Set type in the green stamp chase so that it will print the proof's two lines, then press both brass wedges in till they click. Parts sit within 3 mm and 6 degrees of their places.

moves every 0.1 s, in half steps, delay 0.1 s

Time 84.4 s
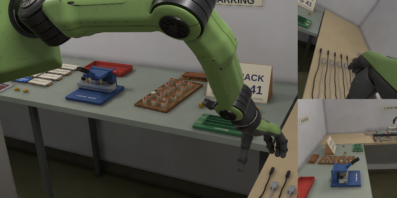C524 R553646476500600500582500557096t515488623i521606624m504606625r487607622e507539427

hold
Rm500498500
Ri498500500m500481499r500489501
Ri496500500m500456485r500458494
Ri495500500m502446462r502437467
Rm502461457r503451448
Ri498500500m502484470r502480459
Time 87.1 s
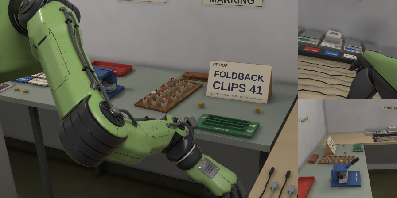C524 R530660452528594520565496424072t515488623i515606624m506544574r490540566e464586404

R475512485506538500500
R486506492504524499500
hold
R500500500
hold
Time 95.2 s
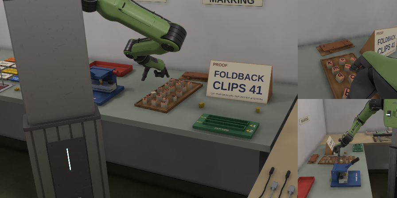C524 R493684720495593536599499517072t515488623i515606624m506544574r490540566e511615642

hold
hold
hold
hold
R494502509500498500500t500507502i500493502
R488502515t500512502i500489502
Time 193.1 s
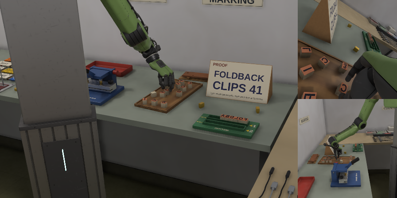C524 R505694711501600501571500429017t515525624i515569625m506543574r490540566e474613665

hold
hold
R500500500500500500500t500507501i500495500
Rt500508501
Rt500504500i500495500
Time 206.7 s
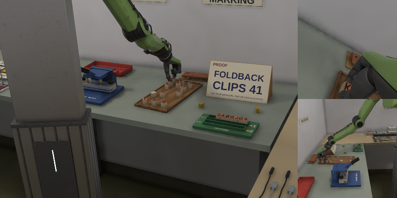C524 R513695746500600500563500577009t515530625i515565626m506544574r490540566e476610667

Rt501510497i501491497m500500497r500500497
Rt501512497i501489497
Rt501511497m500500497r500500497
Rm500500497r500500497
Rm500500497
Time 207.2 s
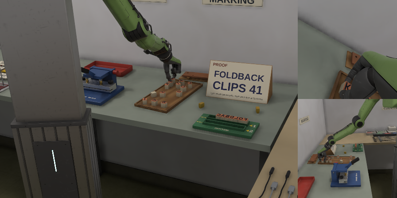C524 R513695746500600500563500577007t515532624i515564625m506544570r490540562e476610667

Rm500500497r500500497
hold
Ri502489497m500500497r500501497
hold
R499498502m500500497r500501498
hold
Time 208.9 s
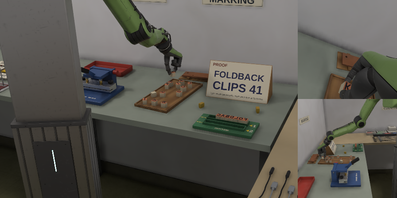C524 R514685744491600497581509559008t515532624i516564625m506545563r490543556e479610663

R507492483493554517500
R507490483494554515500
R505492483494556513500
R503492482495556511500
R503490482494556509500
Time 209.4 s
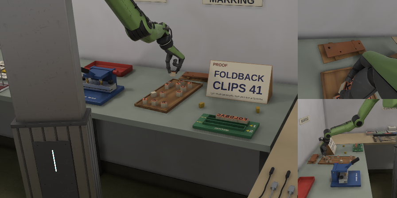C524 R515683739477597501596523513008t515532624i516564625m506545563r490543556e479608668

R503490482494556509500
R501488482492556506500
R499488481493556504500
R497486481491556502500
R497484479492556500500
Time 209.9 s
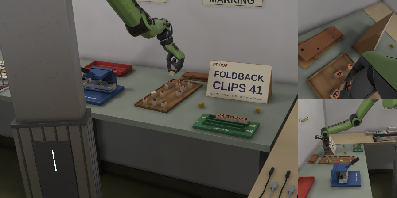C524 R515681735474596508591527468008t515532624i516564625m506545563r490543556e479606672

R495482480490556497500
R496484478488556497500
R493482480489554495500
R492480477488554493500
R490478475486554490500
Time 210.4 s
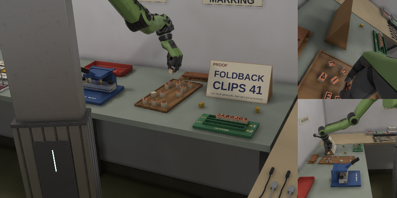C524 R514676730483598510561519423008t515532624i516564625m506545563r490543556e479602679

R490476475487554488500
R488478474485552486500
R488476476485550486500
R489478478485544486500
R490482483489534489500
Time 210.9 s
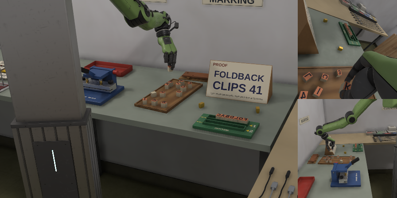C524 R512670723498600502522503402008t515532624i516564625m506545563r490543556e478598684

R493488488492522492500
R498494493
hold
Rt502510497
hold
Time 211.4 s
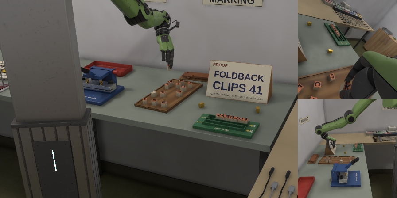C524 R511669722502600499512498401008t515532624i516564625m506545563r490543556e478598685

B500500497
B500500488
B500500474
B500500460
R503500497 B500500448
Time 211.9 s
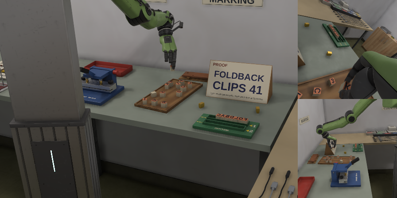C524 R517669715502600498506498400008t516532624i516564625m506545563r490543556e482598680

B500500438
B500500430
R500500500 B500500424
B500500421
B500500420
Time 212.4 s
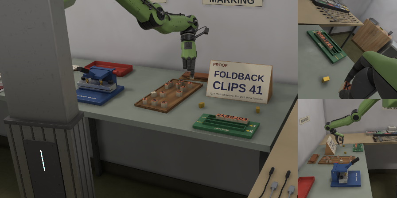C524 R538669682502600498481498402008t516532624i516564625m506545563r490543556e494598658

B500500422
B500500427
B500500434
B500500443
B500500453
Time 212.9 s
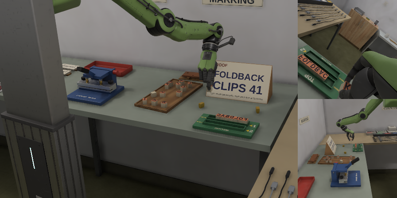C524 R549669646501600498457498410008t516532624i516564625m506545563r490543556e501597633

B500500465
R498500501 B500500479
hold
R497498503
hold
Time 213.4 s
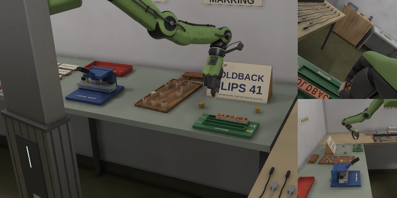C524 R550669635501600498450499413008t516532624i516564625m506545563r490543556e502598626

hold
hold
hold
R500506500e500506500
R499520502e500520500
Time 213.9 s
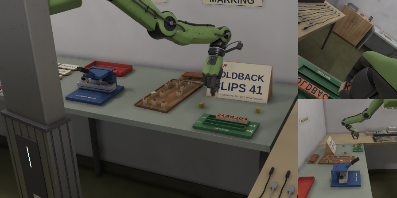C524 R550669636501600498451499413008t516532624i516564625m506545563r490543556e502598626

R499536502e500536500
R500548500e501542502
R502556501e503540505
R502552501e501542502
R499544502e500546500
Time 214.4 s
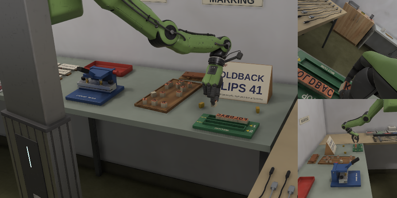C524 R550681636501600498450499413008t516532624i516564625m506545563r490543556e502608627

R500534500e497548495
R500520500e497536495
hold
Rt500510497
hold
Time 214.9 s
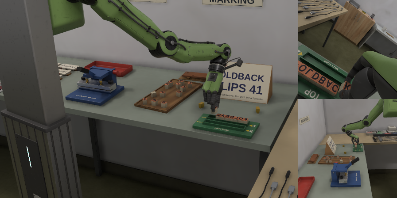C524 R550686636501600498451499413008t516532624i516564625m506545563r490543556e502615626

R498500499
hold
R498506501502498501500
R495512505503496503500
R495518505
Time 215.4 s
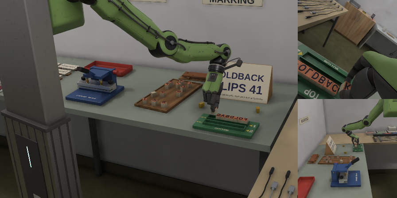C524 R550687636500600498452499412008t516532624i516564625m506545563r490543556e501615627

R499520504
R500522500502500499500
R501520498502500499500
R501518498
R502514499502500499500
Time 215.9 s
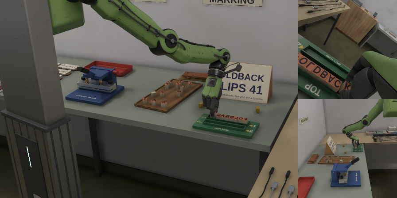C524 R550692636500600501452501412008t516531624i516563625m506545563r490543556e502614628

R502512499
R505508497502500501500
R505504497
hold
hold
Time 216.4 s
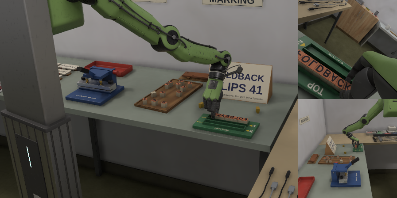C524 R550694636500600502452502412008t515531624i516563625m506545563r490543556e504611630

R503502497501500498500
hold
hold
hold
R501504498t501505499i501495499
Rt500499500i500499500
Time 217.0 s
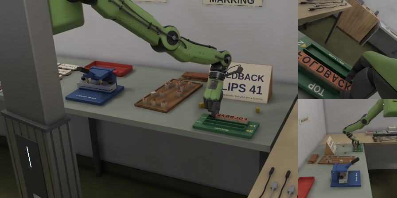C524 R551694636501600502452502412008t515531624i516563625m506545563r490543556e504612630

Rt500499500i500502500
Rt500498500i500503500
Ri500503500
R500500500t500499500
R500494500
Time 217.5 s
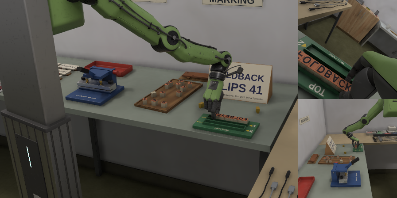C524 R551694636501600502452503412012t515528624i516566625m506545563r490543556e504611630

R499484502498500499500t500499500
R501470498497496497500t500497500i500502500m500499502r500499502
R502458492497490495500t500497500m500499506r500498506
R505460483502478499500m500498507r500497507
R511472474508462502500m500499507r500498506
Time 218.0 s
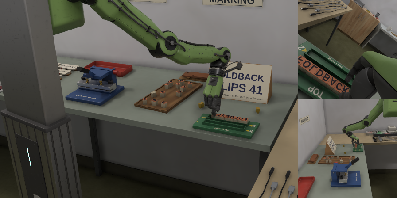C524 R552688635503600501457502410016t515525624i515568625m506544567r490542560e500618622

R515486469509450505500t500499500m500500505r500499504
R513494468509448505500m500500502r500500503
R510494470507448504500m500501502
R509496473505446503500
R506496477503448503500
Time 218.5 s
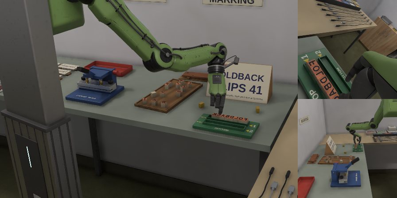C524 R554684627498600507499507400017t515524624i515569625m507543573r490540566e495624606

R503498480501450502500
R503500482502456501500
R504502486500466500500
R502502492500478500500
hold
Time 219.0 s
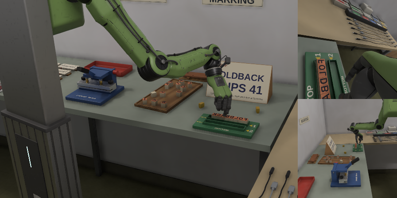C524 R555684623493600507537509407017t515524624i515569625m507544574r490540566e492625596

hold
hold
B500500503
B500500511
B500500524
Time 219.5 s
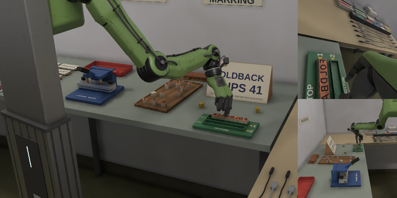C524 R555684624493600507540509409017t515524624i515569625m507544574r490540566e492626597

R499500502 B500500538
R499500504 B500500550
B500500560
B500500568
R500498500500498500500 B500500575
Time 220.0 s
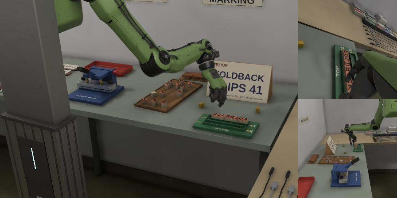C524 R552684653492600505555509417017t515524624i515569625m507544574r490540566e494626614

B500500579
R499500502 B500500581
B500500580
B500500577
B500500573
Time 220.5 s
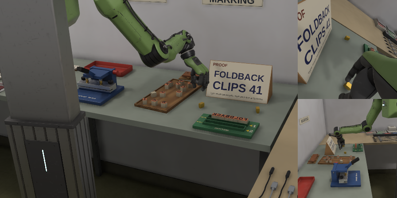C524 R536684694491600503577509437017t515524624i515569625m507544574r490540566e492626641

B500500566
B500500557
R501500498 B500500546
B500500534
B500500521
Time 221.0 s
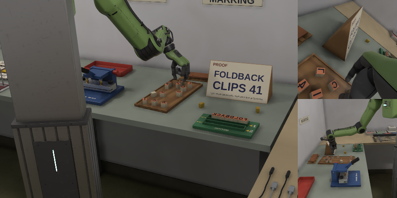C524 R519684719490600501588509453017t515524624i515569625m507544574r490540566e486626657

hold
R501500498500502500500
hold
hold
hold
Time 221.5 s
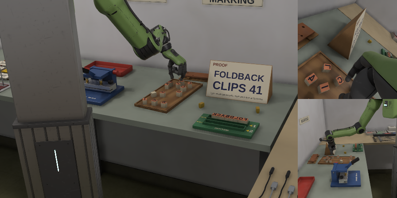C524 R518684720491600501588509453017t515524624i515569625m507544574r490540566e486626659

R500500500500498500500
R505502497500488500500
R510504494500474500500
R512508493498460499500
R512508493498450499500
R512508495497442497500
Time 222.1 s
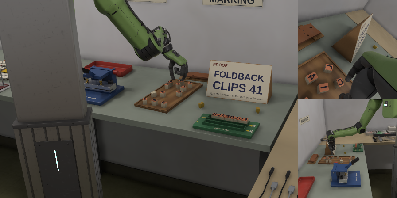C524 R520685719491600498596508473017t515524624i515569625m507544574r490540566e488626652

R509508496497440495500
R507508498497440495500
R504508499498440493500
R500506500496442493500
R498504501496446493500
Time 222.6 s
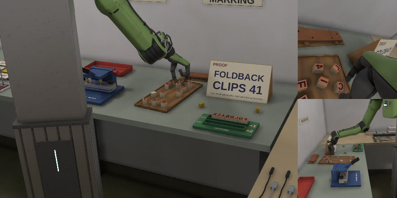C524 R523687718499600491596503526017t515524624i515569625m507544574r490540566e492625641

R498502501498456493500
R498502501498468493500
R498502499499482498500
hold
hold
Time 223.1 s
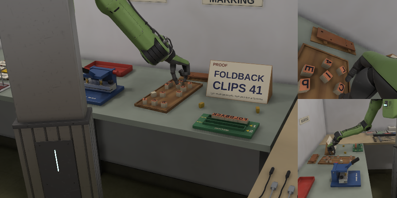C524 R522688718507599490584500554017t515524624i515569625m507544574r490540566e494624637

hold
R508510502
R518520503
R516524502504500501500
R506524500505500503500
R501524496
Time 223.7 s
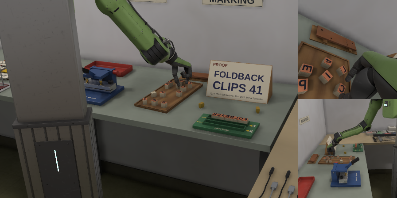C524 R525692719506599491585500553017t515524624i515569625m507544574r490540566e493624638

R501520498503500503500
R500512500
hold
hold
Rt500504500i499497500
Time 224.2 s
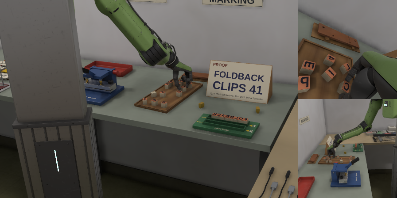C524 R525696718504600493585500553017t515524624i515569625m507544574r490540566e492625638

R500498500t500505500i499496500
Rt500505500i500495500
Rt500504500i500495500
Rt500504500i501495500
Rt500501499i500498499
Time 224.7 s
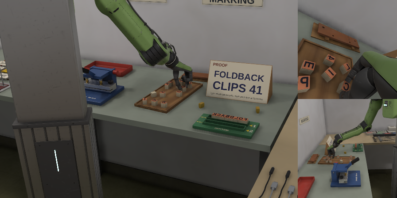C524 R525695718504600493585500553010t515529625i515564626m507544574r490540566e492625638

Rt501506498i501494498m500500499r500500499
Rt501510497i501490497m500500497r500500497
Rt501511497i502490497
Rt501511497i502490497m500500497r500500497
Rm500500497r500500497
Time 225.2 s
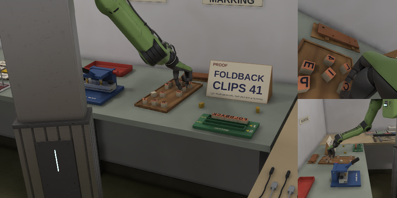C524 R525695718504600493585500553008t515530624i516563625m507544571r490540563e492625638

Rm500500497
Rm500500497r500500497
R500498500
R500484500499500498500m500500497r500501497
R500468500499500496500
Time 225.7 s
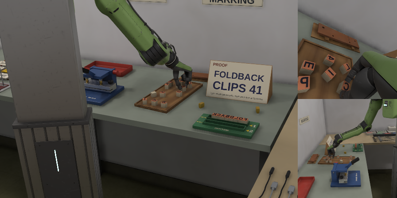C524 R525694718505600493585500553008t515530624i516563625m507544567r490541558e492624637

R506454493498498491500i501490497m500500497
R516450479499496489500r500501499
R538458450504486485500
R558468424507474483500m500501499r500501499
R569482411506464487500
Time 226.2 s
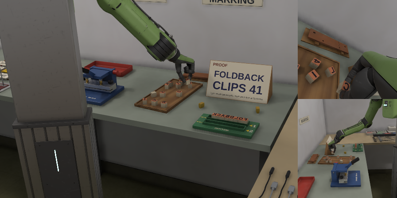C524 R533683709517598496578489561008t515530624i515563625m507544563r490542556e504613625

R570492415500460494500
R572498424496460499500
R573498435491464504500
R562498448490472506500
R543498462492482506500
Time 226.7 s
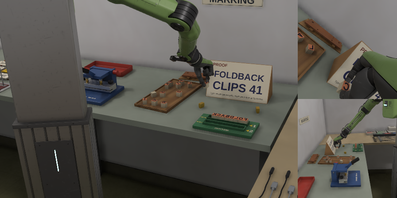C524 R551682691518598498554492583008t515530624i515563625m507545563r490543556e521585620

R522496479495490503500
hold
hold
hold
R500500500 B500500499
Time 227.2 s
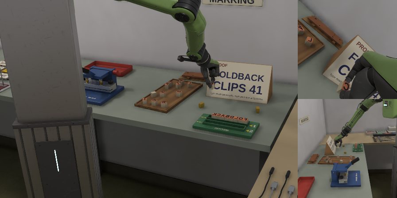C524 R554682689517598497551494586008t515530624i515563625m507545563r490543556e523581621

B500500490
B500500472
R501500498 B500500453
B500500442
R501500496 B500500440
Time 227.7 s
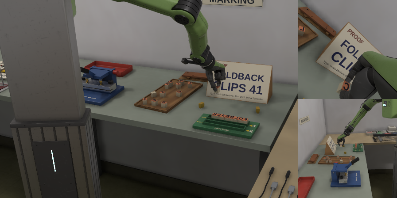C524 R561682671517598495560494580008t515530624i515563625m507545563r490543556e522581607

B500500447
B500500462
B500500483
R499498504
R498498506
